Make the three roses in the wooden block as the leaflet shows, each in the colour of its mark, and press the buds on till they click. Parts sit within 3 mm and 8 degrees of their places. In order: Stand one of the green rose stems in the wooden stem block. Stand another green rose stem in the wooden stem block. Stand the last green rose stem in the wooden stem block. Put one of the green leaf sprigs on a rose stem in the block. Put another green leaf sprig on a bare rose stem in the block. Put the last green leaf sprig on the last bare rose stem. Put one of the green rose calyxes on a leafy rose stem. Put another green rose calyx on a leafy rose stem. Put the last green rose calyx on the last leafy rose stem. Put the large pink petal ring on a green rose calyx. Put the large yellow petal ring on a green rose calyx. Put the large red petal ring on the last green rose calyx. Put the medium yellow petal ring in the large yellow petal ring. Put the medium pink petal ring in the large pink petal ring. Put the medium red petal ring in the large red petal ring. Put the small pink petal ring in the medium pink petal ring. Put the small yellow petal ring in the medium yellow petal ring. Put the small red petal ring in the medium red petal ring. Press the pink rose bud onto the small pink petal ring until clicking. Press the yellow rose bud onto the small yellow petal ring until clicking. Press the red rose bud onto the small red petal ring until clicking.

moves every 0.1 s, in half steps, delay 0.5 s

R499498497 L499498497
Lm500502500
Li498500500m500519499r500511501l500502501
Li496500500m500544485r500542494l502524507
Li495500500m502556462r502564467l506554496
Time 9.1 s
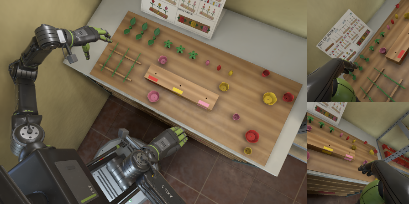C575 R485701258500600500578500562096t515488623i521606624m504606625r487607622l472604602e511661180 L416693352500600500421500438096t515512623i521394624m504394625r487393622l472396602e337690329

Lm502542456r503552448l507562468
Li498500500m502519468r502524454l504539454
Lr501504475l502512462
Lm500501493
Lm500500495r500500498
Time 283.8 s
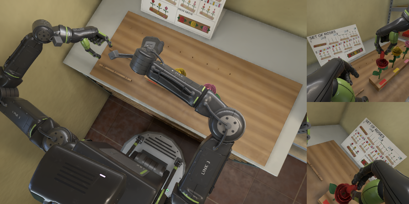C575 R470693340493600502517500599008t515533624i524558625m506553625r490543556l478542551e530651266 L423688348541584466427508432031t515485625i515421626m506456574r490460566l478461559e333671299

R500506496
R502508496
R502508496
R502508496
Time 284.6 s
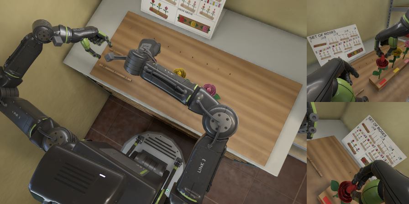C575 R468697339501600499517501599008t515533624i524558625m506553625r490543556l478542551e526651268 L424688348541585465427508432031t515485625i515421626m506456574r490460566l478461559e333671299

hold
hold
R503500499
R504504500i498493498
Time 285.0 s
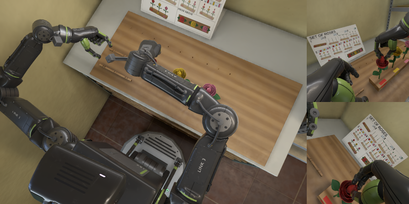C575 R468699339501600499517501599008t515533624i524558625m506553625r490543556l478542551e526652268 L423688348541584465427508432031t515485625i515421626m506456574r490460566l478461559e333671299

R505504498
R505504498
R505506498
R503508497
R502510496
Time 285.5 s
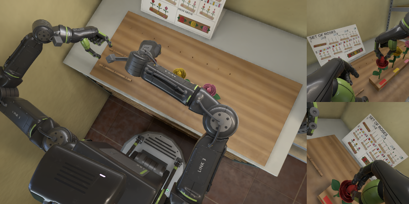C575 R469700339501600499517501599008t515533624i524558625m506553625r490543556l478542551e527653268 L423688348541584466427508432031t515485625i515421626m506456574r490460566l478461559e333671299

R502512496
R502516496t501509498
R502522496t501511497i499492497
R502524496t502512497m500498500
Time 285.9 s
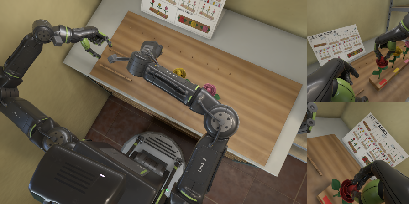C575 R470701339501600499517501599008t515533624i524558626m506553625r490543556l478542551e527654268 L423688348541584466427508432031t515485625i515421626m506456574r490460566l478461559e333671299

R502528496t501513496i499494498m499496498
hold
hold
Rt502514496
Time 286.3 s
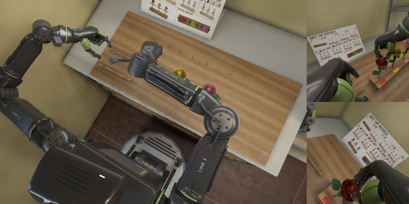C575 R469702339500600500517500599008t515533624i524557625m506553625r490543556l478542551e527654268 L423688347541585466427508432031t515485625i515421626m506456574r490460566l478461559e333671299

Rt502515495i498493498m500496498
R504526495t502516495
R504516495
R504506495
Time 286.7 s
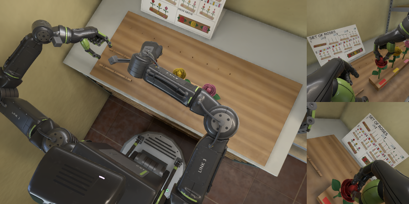C575 R469702340500600501517499599006t514533624i524557625m506552624r490543556l478542551e527655268 L423688347541585466427508432031t515485625i515421626m506456574r490460566l478461559e333671299

R507500499
R509496499t501511497i499494498m500496498
Rt500503499i500497499m500499499
Rt500498500i500501500m500501500
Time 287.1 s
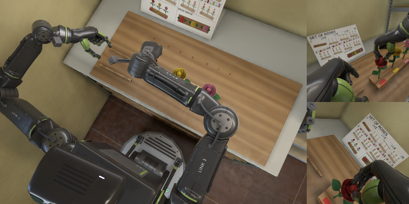C575 R469702340500600501517499599006t515533624i524557625m506552624r490543556l478542551e527654268 L423688347541585466427508432031t515485625i515421626m506456574r490460566l478461559e333671299

Rt500496500i500503500m500504500
Rt500495500i500505500m500506500
R502498496t500493500i500508500m500514501r500500503l500498503
Rt500497500i499506500m500511501r500499504l500499503
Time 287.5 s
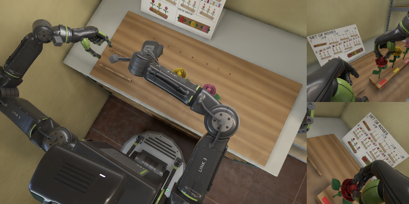C575 R471701340501600499517501599007t515534624i524558626m506552624r490543556l478542551e528654268 L424688348541584465427508432031t515485625i515421626m506456574r490460566l478461559e333671299

Ri499503500r500498507l500499504
Rt501501500m501502500r500499504
Rr500500504l501498504
Rr500500502
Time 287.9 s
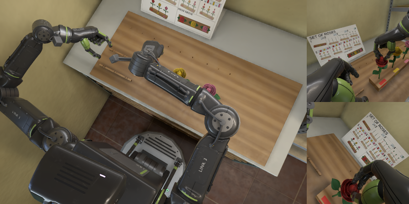C575 R471701340501600499517501599018t514528624i524563626m506559624r490542556l478542552e528654268 L423688348541584466427508432031t515485625i515421626m506456574r490460566l478461559e333671299

Rr500500502l501499503
Rr500500502
R502496496t500494501i500506500m500507501r500500502e496490500
R502484496t500482501i500518500m500519501r500499501l500500501
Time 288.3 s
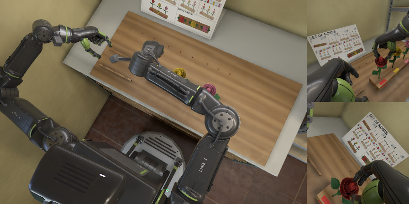C575 R471701340501600499517501599024t515527624i523566626m506566625r490541563l478540556e528654268 L423688348541584466427508432031t515485625i515421626m506456574r490460566l478461559e333671299

R500472494t500478500i500522500m500521500
R503460477m500516500
R509452458
R511452437
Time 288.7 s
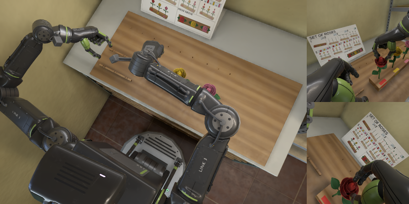C575 R471701340501600499517501599024t515527624i523566626m507566625r490541565l479539559e528653268 L423688348541584466427508432031t515485625i515421626m506456574r490460566l478461559e333671299

R513458421
R516462416
R515466413
R513472417e528472464
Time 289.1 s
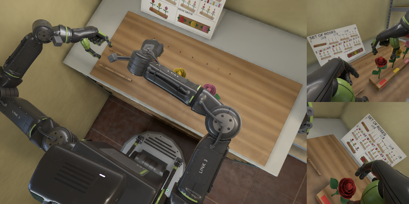C575 R471695337501600499517501599067t515506624i523588626m507588626r490540566l478539560e530649265 L423688348541584465427508432031t515485625i515421626m506456574r490460566l478461559e333671299

R513476423
R509482441
R507488462498500499500
R503494482
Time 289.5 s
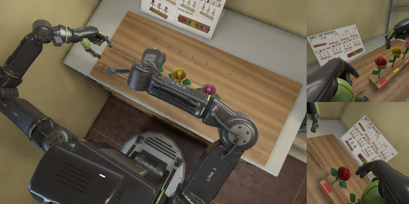C575 R474685318501600500517500599070t515505624i523589626m507589626r490540566l478539560e539644257 L424688348541584466427508432031t515485625i515421626m506456574r490460566l478461559e333671299

hold
hold
hold
R502498496
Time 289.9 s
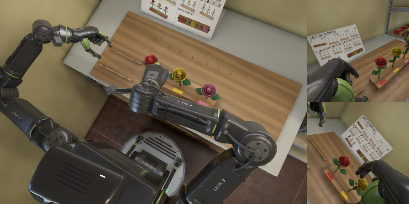C575 R476682306501600500517500599070t515505624i523589626m507589626r490540566l478539560e543640251 L423688347541584466427508432031t515485625i515421626m506456574r490460566l478461559e333671299

hold
hold
hold
hold
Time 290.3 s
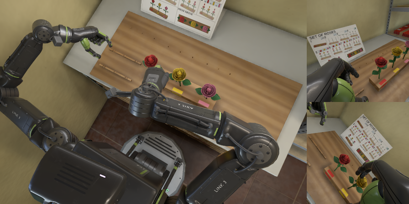C575 R476681305501600499517501599070t515505624i523589626m507589626r490540566l478539560e543640251 L423688348541584465427508432031t515485625i515421626m506456574r490460566l478461559e333671299

hold
hold
hold
hold
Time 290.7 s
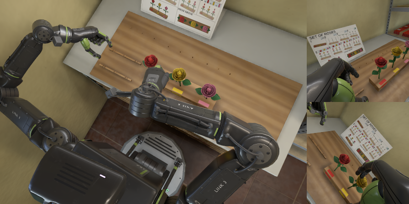C575 R477681305501600499517501599070t515505624i523589626m507589626r490540566l478539560e543640251 L423688348541584466427508432031t515485625i515421626m506456574r490460566l478461559e333671299

hold
hold
hold
hold
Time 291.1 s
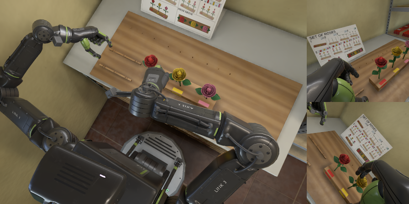C575 R476681305501600499517501599070t515505624i523589626m507589626r490540566l478539560e543640251 L423688348541584466427508432031t515485625i515421626m506456574r490460566l478461559e333671299

done
